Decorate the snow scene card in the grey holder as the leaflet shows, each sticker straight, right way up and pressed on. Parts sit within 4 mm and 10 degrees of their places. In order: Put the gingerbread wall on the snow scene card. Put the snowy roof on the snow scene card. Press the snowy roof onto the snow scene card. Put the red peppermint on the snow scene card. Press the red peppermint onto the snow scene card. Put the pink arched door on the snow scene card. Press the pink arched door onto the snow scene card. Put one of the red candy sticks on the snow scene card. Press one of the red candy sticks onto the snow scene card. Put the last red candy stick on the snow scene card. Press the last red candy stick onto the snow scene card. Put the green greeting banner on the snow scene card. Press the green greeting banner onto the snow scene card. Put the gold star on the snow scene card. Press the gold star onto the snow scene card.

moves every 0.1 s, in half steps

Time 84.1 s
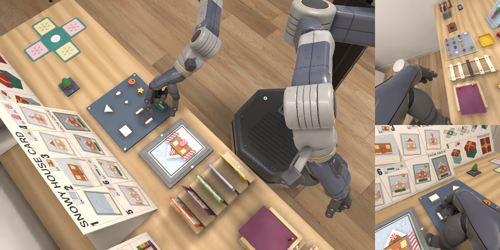C565 R473711366489576436401500516032t515514624i515579625m506543574r490540566l479539560e512692470 L552661290479598494416484551096t515512623i521394624m504394625r487393622l472396602e561635377

R505500526500534500500e516524476
R505502526500536500500e515522474
R505504526502536501500e511520472
R505504526502536501500e509518471
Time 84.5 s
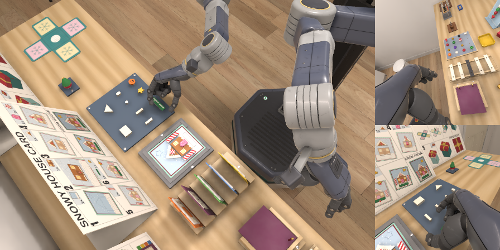C565 R473712372473577442409500542032t515514624i515579625m506543574r490540566l479539560e516697465 L552661290479598494416484551096t515512623i521394624m504394625r487393622l472396602e561635377

R504506528500536500500e509518471
R505508526500534500500e509516471
R504510523502534501500e506514468
R503512520502534501500e505510467
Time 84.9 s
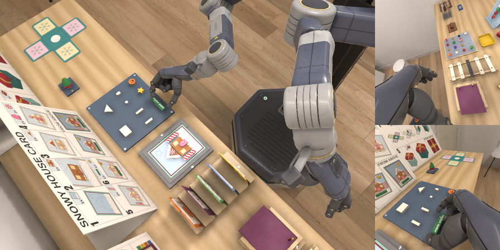C565 R472714378458577451424500565032t515514624i515579625m506543574r490540566l479539560e518700459 L552661290479598494416484551096t515512623i521394624m504394625r487393622l472396602e561635377

R504514517500530500500e503508471
R504514512500524500500
R501508507
R502502501500504500500
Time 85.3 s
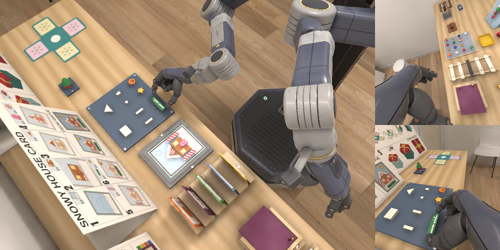C565 R472716380452577457433500575032t515514624i515579625m506543574r490540566l479539560e519702455 L552661289479598494416484551096t515512623i521394624m504394625r487393622l472396602e561635377

hold
hold
R493510501
R484520502500498500500
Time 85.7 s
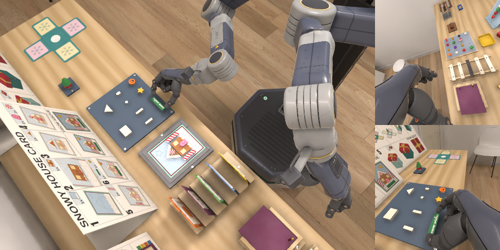C565 R471717380452577457434500575032t515514624i515579625m506543574r490540566l479539560e519702455 L552661289479598494416484551096t515512623i521394624m504394625r487393622l472396602e561635377

R486520503
R496516500
R500510500
R502504501
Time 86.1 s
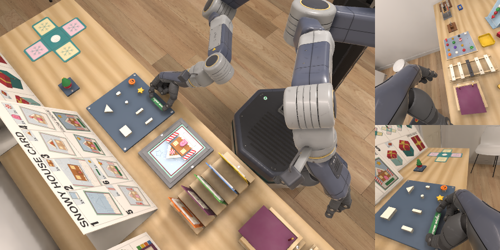C565 R469721381452577457433500574032t515514624i515579625m506543574r490540566l479539560e521703456 L552661290479598494416484551096t515512623i521394624m504394625r487393622l472396602e561635377

hold
hold
Rt500505500i500496500
Ri500495500
Rt500505500i500495500
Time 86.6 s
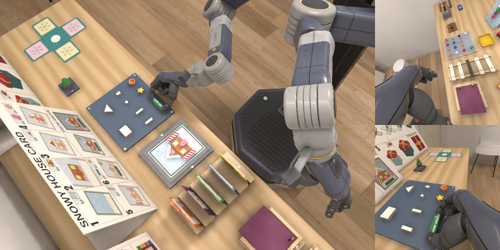C565 R469721381452577457433500574026t515518624i515575625m506543574r490540566l479539560e521703456 L552661289479598494416484551096t515512623i521394624m504394625r487393622l472396602e561635377

Rt500504500i500495500
Rt500504500i500495500
Rt499500500i500499500
Rt500504499i500495499m500500499r500500499l500500499
Rt500509498i501491498m500500497r500500497l500500497
Rt500511498i501488498
R504494500m500500497r500500497l501500497
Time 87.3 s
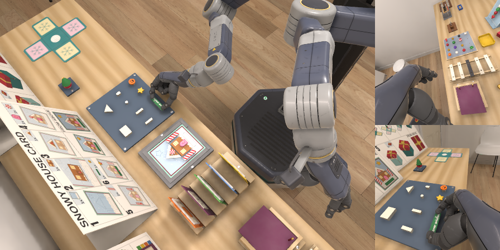C565 R469721381452577457433500574024t515519624i515574625m506543572r491540564l479539557e521703456 L552661290479598494416484551096t515512623i521394624m504394625r487393622l472396602e561635377

R505488498t500508499i500492499m500500497r500500497l501500498
R511482489t500505499i500495499m500500497l500500498
R522480477m500500497r500500497l500500498e481492473
R541482452r499501498l500501498e477490450
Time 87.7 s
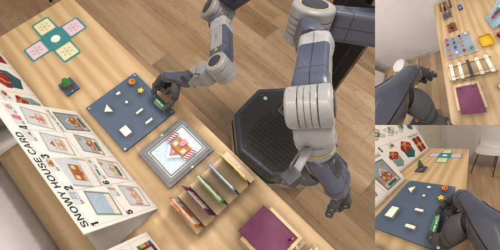C565 R472718378452577457433500574025t515519624i515574625m506543568r491540561l479539555e519702453 L552661290479598494416484551096t515512623i521394624m504394625r487393622l472396602e561635377

R556484432m500501498e478490426
R563490424e484488416
R565496425r500501500e504496415
R561502430e525506422
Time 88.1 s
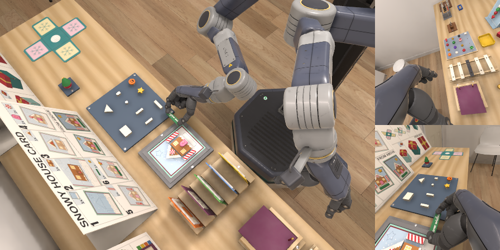C565 R484716362452577457433500575025t515519624i515574625m506544566r490540559l479541554e516700436 L552661289479598494416484551096t515512623i521394624m504394625r487393622l472396602e561635377

R555508438t501506499i501494499r500501499e536510433
R544512451t500507499i501493499r500501499e536510450
R532516463t500509499i501492499m500500498r500501498l500501499e531508465
R518512482t501510499i501491499l500501498
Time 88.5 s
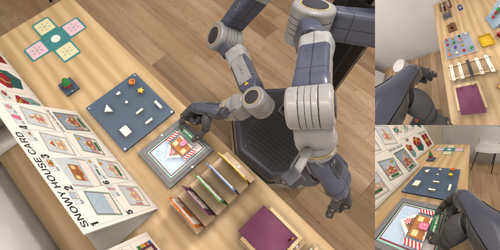C565 R494719351452577458433500575025t515519624i515574625m506544566r490542559l479541553e524702425 L552661289479598494416484551096t515512623i521394624m504394625r487393622l472396602e561635377

R507502494t501509499i501492499m500500498r500501498
Rt500504499i500495499
Rm500500501r500500501l500500501
R502500501m500500502l500499502
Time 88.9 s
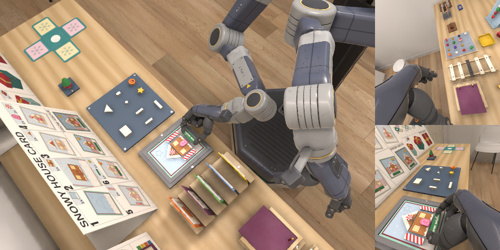C565 R494720350452577457433500575025t515519624i515574625m506544564r490542557l478541552e525702424 L552661289479598495416484551096t515512623i521394624m504394625r487393622l472396602e561635377

R502506501
R500512500e513508501
R500512500t501507499i501494499e517510500
R502508501e514508502
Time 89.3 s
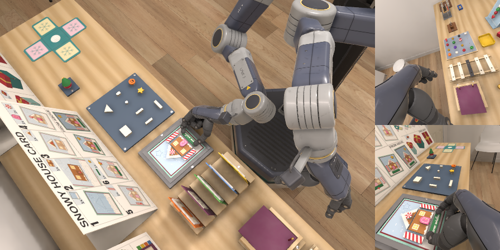C565 R494722350452577457433500574025t515519624i515574625m506544566r490542558l478541553e527704424 L552661289479598495416484551096t515512623i521394624m504394625r487393622l472396602e561635377

R502504501t501505500i501496500m500499502r500500502l501500501
Rt500501500i500501500m500499505l501498503
Rt500498500i500504500m500499508r500498506l501498504
Rt500497500m500500506
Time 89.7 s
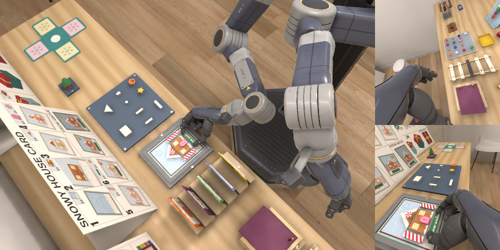C565 R494722350452577457433500574026t515518624i515576625m506543572r490541563l479539557e528704425 L552661289479598495416484551096t515512623i521394624m504394625r487393622l472396602e561635377

Rr500499505
R501496503l500500502
R502490501
R500484504
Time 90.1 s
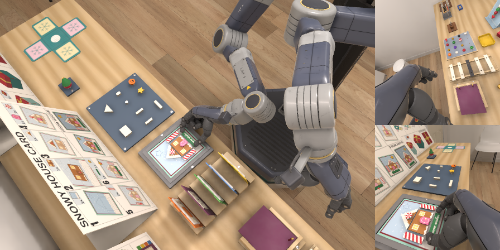C565 R494721350452577457433500574029t515516624i515577625m506543574r490540566l479538559e528704425 L552661289479598495416484551096t515512623i521394624m504394625r487393622l472396602e561635377

R489486517l500501501
R477494530
R482504523
R494510510
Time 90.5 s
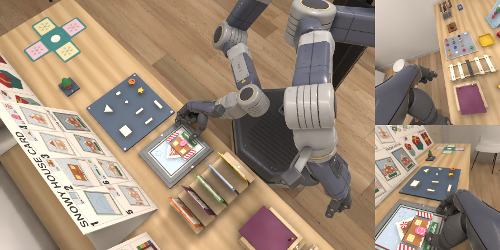C565 R490721354452577457433500574029t515516624i515577625m506544574r490540566l479539560e528706429 L552661290479598495416484551096t515512623i521394624m504394625r487393622l472396602e561635377

R501512503
R503510499
R503506499t499500500
hold
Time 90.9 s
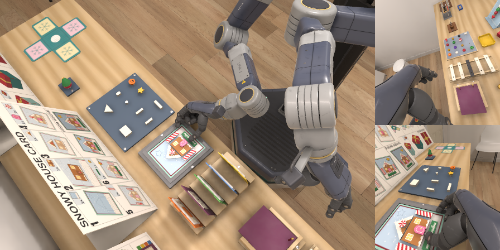C565 R490722354452576457433500574029t517517624i515577625m506544574r490540566l479539560e529706429 L552661290478597494416484551096t515512623i521394624m504394625r487393622l472396602e561635377

hold
R500498500t497499500
R500492500
R502482501t497499500
R501476503
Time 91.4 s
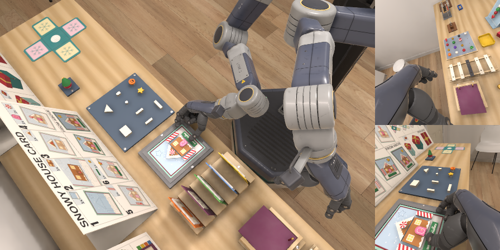C565 R490721354452577457433500574029t514516624i515577625m506544574r490540566l479539560e528706429 L552661289479598495416484551096t515512623i521394624m504394625r487393622l472396602e561635377

R490476513t501500500
R479480526t501500500
R475488531
R476496527e495502522
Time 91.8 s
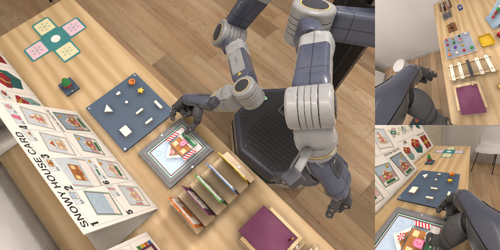C565 R486717359452577457433500574029t515516624i515577625m506544574r490540566l479539560e528706432 L552661289479598495416484551096t515512623i521394624m504394625r487393622l472396602e561635377

R487498516
hold
hold
hold
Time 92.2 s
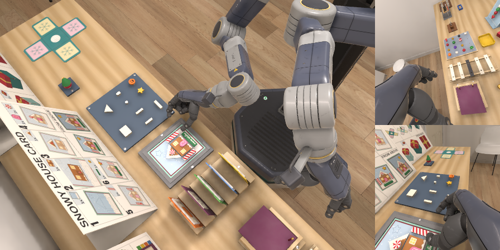C565 R484717361452577457433500574029t515516624i515577625m506544574r490540566l479539560e527706434 L552661289479598495416484551096t515512623i521394624m504394625r487393622l472396602e561635377

Rt500499500i500502500
Rt500493501i499508501
Rt500484501i499518501
Rt500477499i500521499
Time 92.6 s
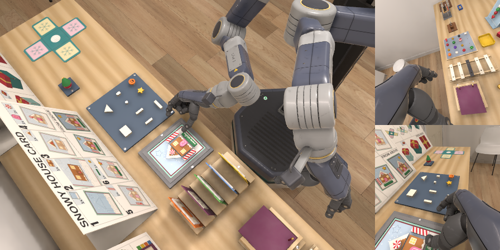C565 R484717361452577457433500574041t515509625i514587627m506544574r490540566l479539560e527706434 L552661289479598495416484551096t515512623i521394624m504394625r487393622l472396602e561635377

Rt500479498i501519497
hold
hold
hold
hold
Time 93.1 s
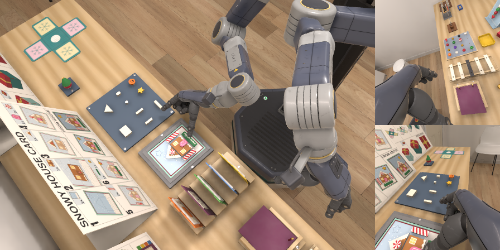C565 R484717361452577457433500574071t515488623i515606624m506544574r490540566l479539560e527706434 L552661289479598495416484551096t515512623i521394624m504394625r487393622l472396602e561635377

R495492507508486501500t501511502i500492502
R488484514515472500500i500488502
R480480522518466499500t500513500i500488501
R479482526518466499500t500509496i500488494
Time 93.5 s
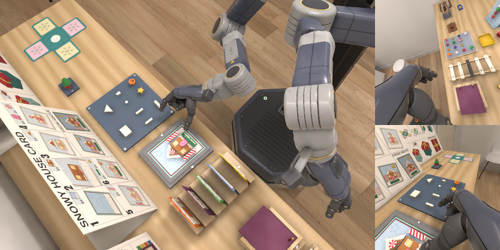C565 R482715362458580457424495564057t516498625i515596626m506544574r490540566l479539560e527707439 L552661289479598495416484551096t515512623i521394624m504394625r487393622l472396602e561635377

R475486529517466500500t500509491i500489489
R475490529517466500500t501512484i501488483e502502542
R475490529518466499500t500510486i501490488e499498540
R474492526518466499500t500512490i501490493e500498537
